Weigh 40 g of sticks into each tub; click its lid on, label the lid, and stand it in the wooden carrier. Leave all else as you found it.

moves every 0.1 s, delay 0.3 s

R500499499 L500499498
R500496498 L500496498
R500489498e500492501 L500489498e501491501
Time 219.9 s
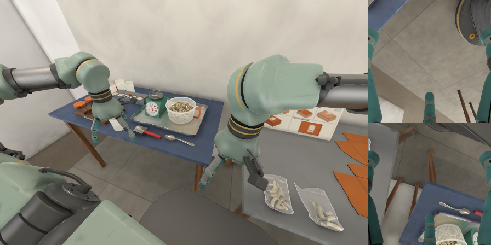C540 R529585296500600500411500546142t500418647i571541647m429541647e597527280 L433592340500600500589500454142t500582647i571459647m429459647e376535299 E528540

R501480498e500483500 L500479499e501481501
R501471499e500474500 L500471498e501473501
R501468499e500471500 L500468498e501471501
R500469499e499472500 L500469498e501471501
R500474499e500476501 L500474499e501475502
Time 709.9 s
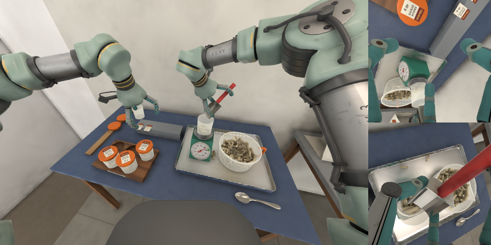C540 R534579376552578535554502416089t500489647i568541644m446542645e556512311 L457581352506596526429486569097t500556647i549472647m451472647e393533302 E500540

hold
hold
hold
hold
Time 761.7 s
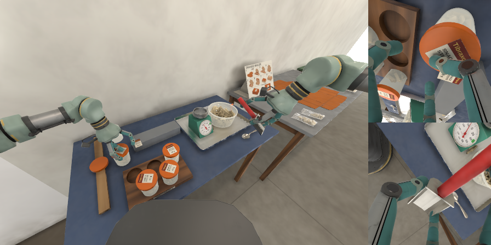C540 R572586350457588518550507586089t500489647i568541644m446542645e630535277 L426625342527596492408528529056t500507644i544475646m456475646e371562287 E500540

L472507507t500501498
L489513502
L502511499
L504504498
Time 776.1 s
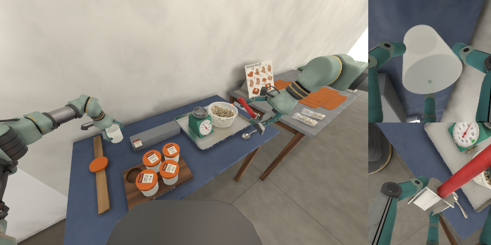C540 R572586350457588518550507586089t500489647i568541644m446542645e630535276 L393635382498596527412486545074t500544647i539478647m461478647e380566297 E500540

L500496499t500494499i492505498
L500482499m508504498
L502465499
L511448497
L523442495500501500500
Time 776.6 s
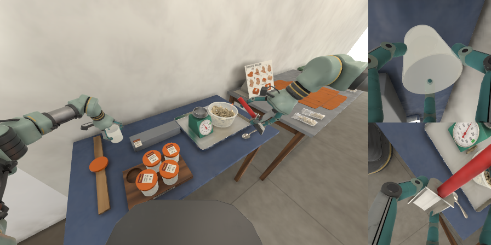C540 R572586350457588518550507586089t500489647i568541644m446542645e630535276 L393634382498596527412486545071t500543647i539478647m462478647e380566297 E500540

L543449493500502500500
L559462492500504500500
L571475491500504500500
L574482491500504500500e523487520
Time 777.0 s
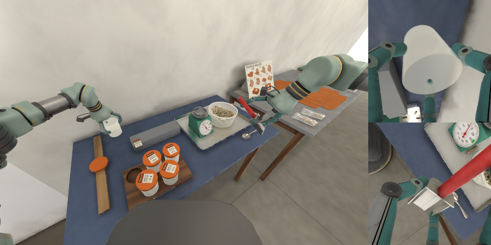C540 R572586350457589518550507586089t500489647i568541644m446542645e631535276 L396621382499596528412486545071t500543647i539478647m462478646e380559296 E500540

L575484490500504499500e527488523
L575485490500505499500e530487523
L575485489500505499500
L575485490500505500500
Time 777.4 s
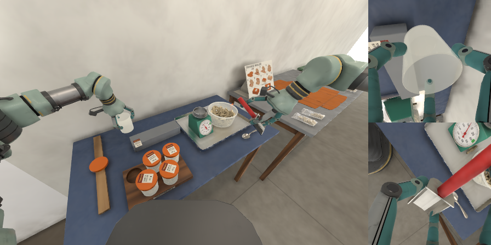C540 R572586350457588518550507586089t500489647i568541644m446542645e630535276 L420610379500596528414486549071t500543647i539478647m462478646e384553300 E500540

L575485490500504500500
L575485490500504500500
L574485490500504499500
L574484490500504499500
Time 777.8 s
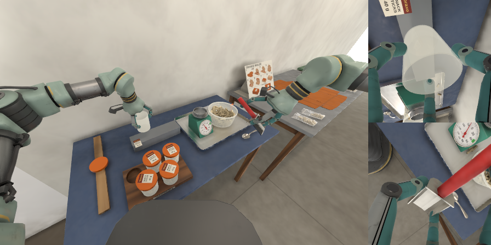C540 R572586350457588518550507586089t500489647i568541644m446542645e630535276 L446605376501596528417486554071t500543647i539478647m462478646e394548308 E500540

L574484490500504499500
L574485489500505500500
L574485489500505500500
L574485490500505500500
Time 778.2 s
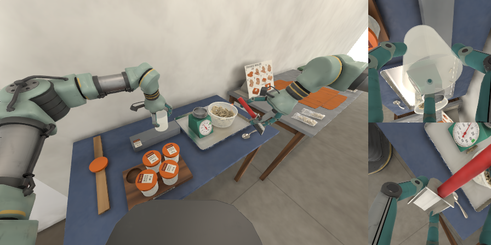C540 R572586350457588518550507586089t500489647i568541644m446542645e630535276 L471600373503596528419486557071t500543647i539478647m462478646e409544316 E500540

L574484490500504499500
L572485490500504499500
L565487490
L554489492501503500500m506505499
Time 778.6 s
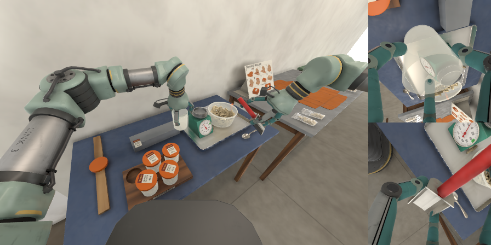C540 R572586350457588518550507586089t500489647i568541644m446542645e630535276 L497596370504596527423486562071t500543647i539478647m462478646e429541321 E500540

L534492494
hold
hold
hold
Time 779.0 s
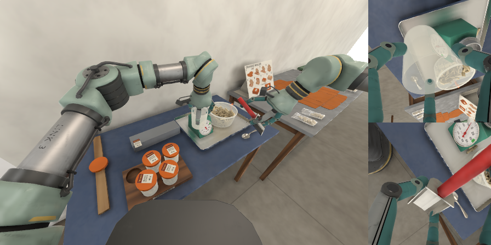C540 R571586350457588518550507586089t500489647i568541644m446542645e630535276 L519592368505596527425486564071t500543647i539478647m462479646e449538322 E500540

hold
hold
hold
hold
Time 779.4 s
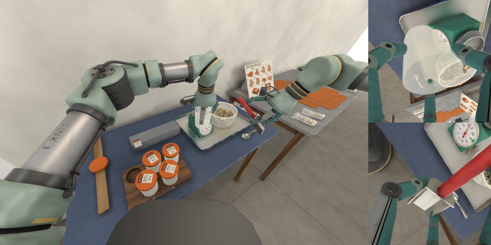C540 R571586350457588518550507586089t500489647i568541644m446542645e630535276 L521591367505596527425486565071t500543647i538478647m462479646e454538321 E500540

L498499498
hold
Lm507503499
hold
hold
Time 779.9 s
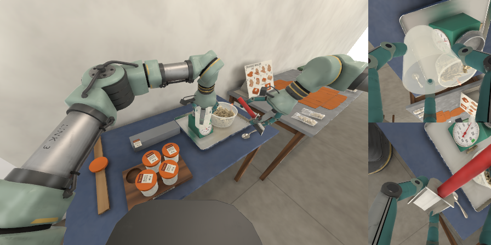C540 R571586350457588518550507586089t500489647i568541644m446542645e630535276 L521591367505596527425486565071t500543647i538478647m461479646e453538321 E500540

B500498501
B501494505
B502487511
B504480518
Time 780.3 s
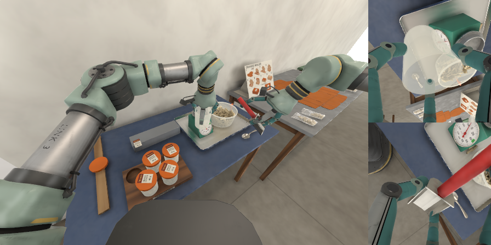C540 R571586350457588518550507586089t500489647i568541644m446542645e630535276 L521591367505596527425486565071t500543647i538478647m462478646e453538321 E500540

L501499500 B505472524
B507465529
B508459534
B509454540
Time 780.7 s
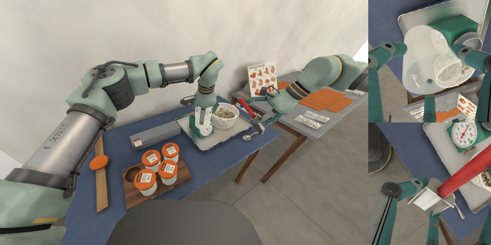C540 R572586350457589518550507586089t500489647i568541644m446542645e630535275 L522591367506596527425486565071t500543647i538478647m462478646e454538322 E500540

B510449545
B511444548
B512441551
B513437554
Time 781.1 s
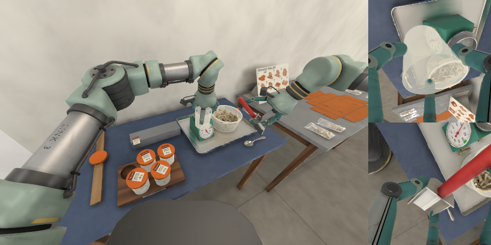C540 R572586350457588518550507586089t500489647i568541644m446542645e628535274 L521591367505596527425486565071t500543647i538478647m462478646e453538322 E500540

B514435557
B515432558
B515432559
B515431559
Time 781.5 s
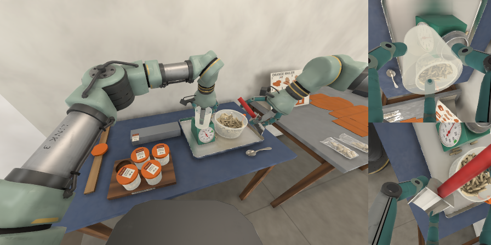C540 R572586350457588518550507586089t500489647i568541644m446542645e628535274 L521591368506596527425486565071t500543647i538478647m462478646e453538322 E500540

B515432559
B514434558
B514436556
B513439554
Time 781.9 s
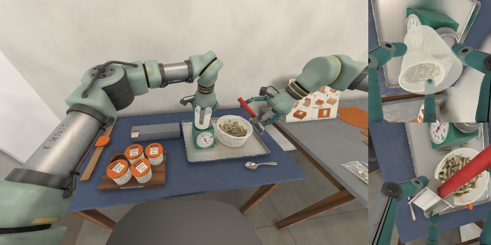C540 R571586350457588518550507586089t500489647i568541644m446542645e627535274 L521591367505596527425486565071t500543647i538478647m462478646e452538322 E500540

B512442550
B511446547
B510450542
B509456538
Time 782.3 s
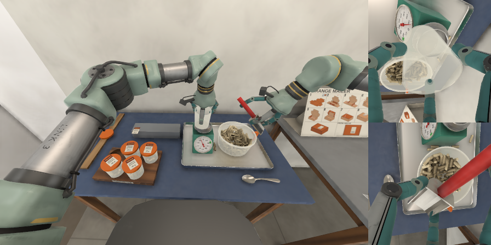C540 R571586350457588518550507586089t500489647i568541644m446542645e627534274 L521591367505596527425486565071t500543647i538478647m462478646e452538322 E500540

B507463532
B506469527
B504475521
B503482515
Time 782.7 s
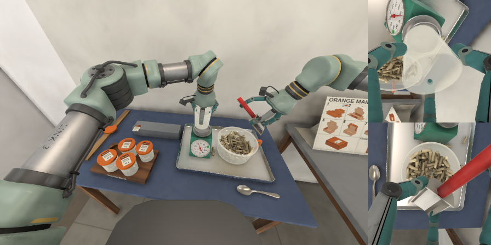C540 R571586350457588518550507586089t500489647i568541644m446542645e627534275 L520591367505596527425486565071t500543647i538478647m462478646e451538321 E500540

B501490509
hold
hold
hold
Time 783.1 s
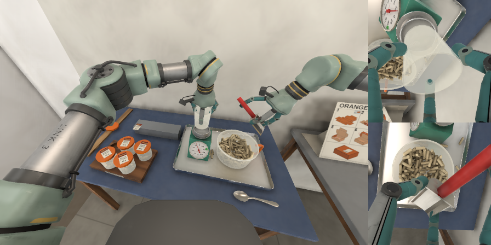C540 R571586350457588518550507586089t500489647i568541644m446542645e628534276 L520591367505596527425486565071t500543647i538478647m462478646e452538321 E500540

hold
hold
L503505499500501501500
L504512499499502501500
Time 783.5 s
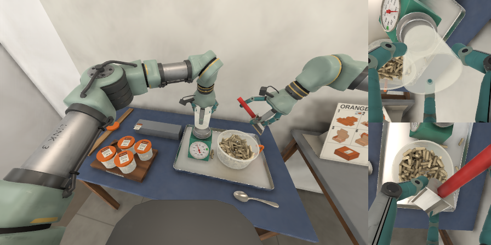C540 R571586350457589518550507586089t500489647i568541644m446542645e630534277 L521591367506596527425486565071t500543647i538478647m462478646e453538321 E500540

L504517499499503501500
L503517499499502501500
L501516499
L500515499
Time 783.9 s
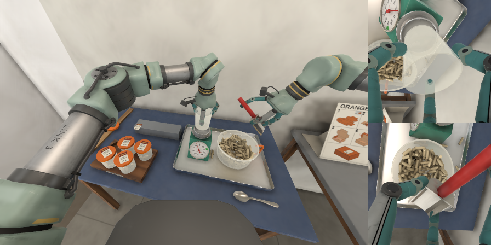C540 R571586350457588518550507586089t500489647i568541644m446542645e630535276 L522594367505596527426486566071t500543647i538478647m462478646e454538321 E500540

L499514499
L499513499
hold
L499504499
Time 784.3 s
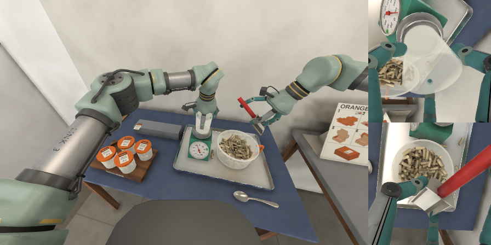C540 R571586350457588518550507586089t500489647i568541644m446542645e630535276 L523600367504597526427485567071t500543647i538478647m462478646e456542322 E500540

hold
hold
hold
Li493504499m506504500
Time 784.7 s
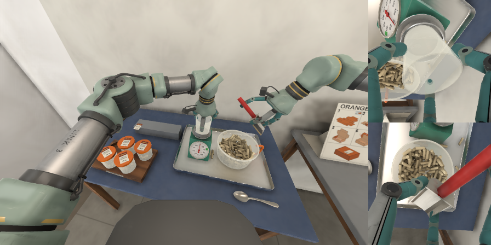C540 R571586350457588518550507586089t500489647i568541644m446542645e630535276 L523603368505596526427485567071t500543647i538478647m462478646e456545322 E500540

Lt500498500i497502500m503502500
Lt500501500i501500500m499500500
Lt500502500i502499500m499499500
Lt500503500i503498500m498498500
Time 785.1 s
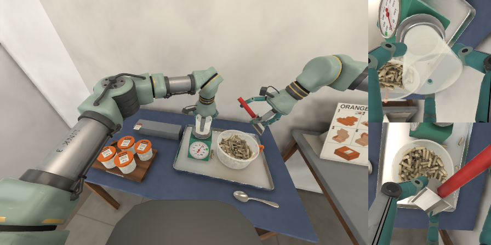C540 R571586350457588518550507586089t500489647i568541644m446542645e630535276 L523603368505596526427485567072t500543647i538478647m461478647e456545323 E500540

Lt500504500i503498500m497498500
Lt500509500i508495500m492495500
Lt500510500i508495500m492495500
Li506496500
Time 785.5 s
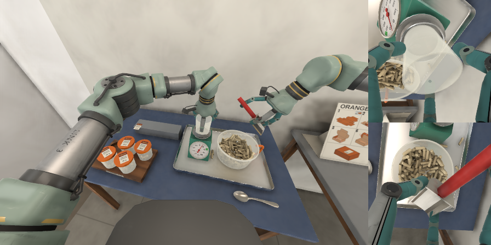C540 R571586350457588518550507586089t500489647i568541644m446542645e630535276 L523603368505596526427485567076t500546647i541477647m460477647e456545323 E500540

hold
hold
L498486498
L498470498
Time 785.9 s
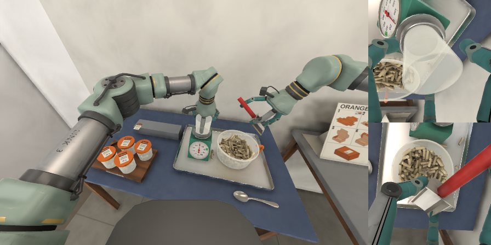C540 R571586350457588518550507586089t500489647i568541644m446542645e630535276 L523603368505596526427485567095t500556647i548472647m452472647e456545323 E500540

L489452497
R498498498 L476443494
R487506505504500504500 L456450490
R471517514510500510500 L438466485
R458529523514500515500 L426484483
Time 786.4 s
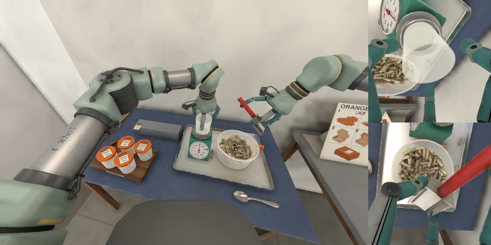C540 R571586350457588518550507586089t500489647i568541644m446542645e630535276 L522596367505596526427485567096t500556647i549472647m452472647e455540321 E500540

R452533527516499518500 L422493482
R451534528517499518500 L422495482
R452534527517500519500 L422495481
R465538518514500515500 L422495481
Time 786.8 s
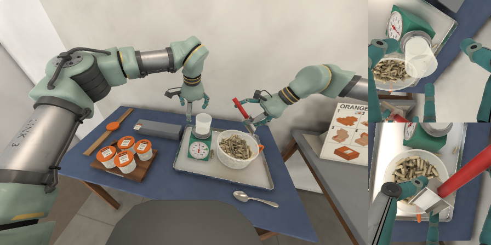C540 R564591354449583525549504587089t500489647i568541644m446542645e630539279 L505582364505596526427485567096t500556647i549472647m452472647e437531320 E500540

R484543506e497531509 L422496481
R500547496e501527502 L428496482
R508547491 L437497484
R510541490502500502500 L457498488
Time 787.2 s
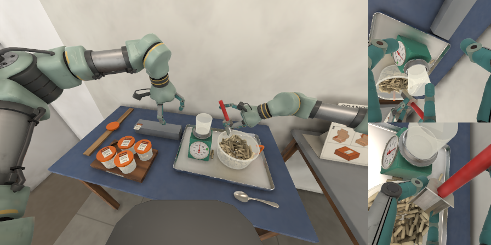C540 R548602363434565538548498588089t500489647i568541644m446542645e629552285 L479581358505596526427485567096t500556647i549472647m452472647e411530312 E500540

R512535490504500505500 L477499494
R511529492
R510526494501501501500
R506523495497500496500
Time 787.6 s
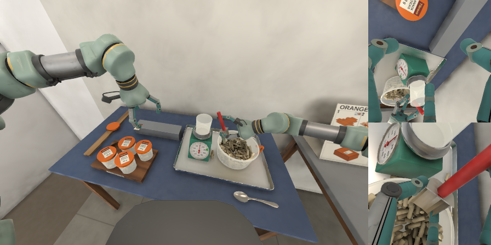C540 R550619362432561540548497588089t500489647i568541644m446542645e630562284 L457581353505596526427486567096t500556647i549472647m452472647e393532303 E500540

R503519496492500491500 L499499499
R503513495488500487500
R505508493486500484500
R512505488488501487500
